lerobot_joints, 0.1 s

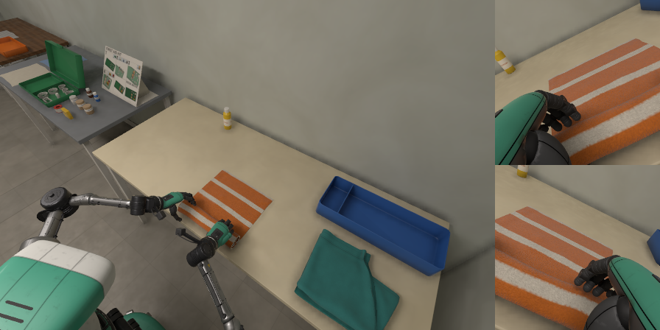R joints 91 49 -63 120 45 -74 71, 602 -78 854, 20 26 -94, 98 0 20, 71, tips 15 4 124, 21 90 125, 4 90 125, -12 91 122, -28 92 108. L joints 105 56 -78 121 50 -66 76, 602 99 854, 20 -26 -95, -98 -1 -20, 72, tips 15 -3 124, 21 -90 125, 4 -90 125, -13 -91 122, -28 -92 108. Torso joints 90. Base. Camera 304 -437 1761, 55 39 -74, 59 -80 1
{"right_j1.pos": 91.1, "right_j2.pos": 48.8, "right_j3.pos": -63.5, "right_j4.pos": 120.1, "right_j5.pos": 45.1, "right_j6.pos": -73.5, "right_j7.pos": 71.1, "right_grip.pos": 74, "right_thumb_x.pos": 14.5, "right_thumb_y.pos": 3.8, "right_thumb_z.pos": 123.9, "right_index_x.pos": 21.2, "right_index_y.pos": 90.1, "right_index_z.pos": 125.4, "right_middle_x.pos": 3.8, "right_middle_y.pos": 89.7, "right_middle_z.pos": 125.0, "right_ring_x.pos": -12.4, "right_ring_y.pos": 90.6, "right_ring_z.pos": 122.0, "right_little_x.pos": -28.0, "right_little_y.pos": 91.6, "right_little_z.pos": 108.4, "left_j1.pos": 104.8, "left_j2.pos": 55.5, "left_j3.pos": -78.1, "left_j4.pos": 121.0, "left_j5.pos": 50.4, "left_j6.pos": -66.2, "left_j7.pos": 75.8, "left_grip.pos": 75, "left_thumb_x.pos": 14.8, "left_thumb_y.pos": -3.3, "left_thumb_z.pos": 124.3, "left_index_x.pos": 21.4, "left_index_y.pos": -90.3, "left_index_z.pos": 125.4, "left_middle_x.pos": 3.7, "left_middle_y.pos": -90.2, "left_middle_z.pos": 125.4, "left_ring_x.pos": -12.7, "left_ring_y.pos": -90.9, "left_ring_z.pos": 121.6, "left_little_x.pos": -27.8, "left_little_y.pos": -92.1, "left_little_z.pos": 107.7, "t1.pos": 89.8, "forward.pos": 0.0, "left.pos": 0.0, "turn_left.pos": 0.0}

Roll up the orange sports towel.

{"right_j1.pos": 88.3, "right_j2.pos": 52.0, "right_j3.pos": -65.7, "right_j4.pos": 124.9, "right_j5.pos": 37.3, "right_j6.pos": -69.6, "right_j7.pos": 75.0, "right_grip.pos": 81, "right_thumb_x.pos": 14.6, "right_thumb_y.pos": 0.7, "right_thumb_z.pos": 123.9, "right_index_x.pos": 21.2, "right_index_y.pos": 93.2, "right_index_z.pos": 125.4, "right_middle_x.pos": 3.8, "right_middle_y.pos": 93.8, "right_middle_z.pos": 125.0, "right_ring_x.pos": -12.4, "right_ring_y.pos": 93.4, "right_ring_z.pos": 122.0, "right_little_x.pos": -28.1, "right_little_y.pos": 94.5, "right_little_z.pos": 107.4, "left_j1.pos": 101.3, "left_j2.pos": 58.5, "left_j3.pos": -79.5, "left_j4.pos": 126.8, "left_j5.pos": 40.1, "left_j6.pos": -63.7, "left_j7.pos": 80.8, "left_grip.pos": 81, "left_thumb_x.pos": 14.8, "left_thumb_y.pos": -0.5, "left_thumb_z.pos": 124.3, "left_index_x.pos": 21.4, "left_index_y.pos": -93.1, "left_index_z.pos": 125.4, "left_middle_x.pos": 3.7, "left_middle_y.pos": -93.3, "left_middle_z.pos": 125.4, "left_ring_x.pos": -12.7, "left_ring_y.pos": -93.8, "left_ring_z.pos": 121.6, "left_little_x.pos": -27.8, "left_little_y.pos": -95.2, "left_little_z.pos": 107.2, "t1.pos": 88.9, "forward.pos": 0.0, "left.pos": 0.0, "turn_left.pos": 0.0}
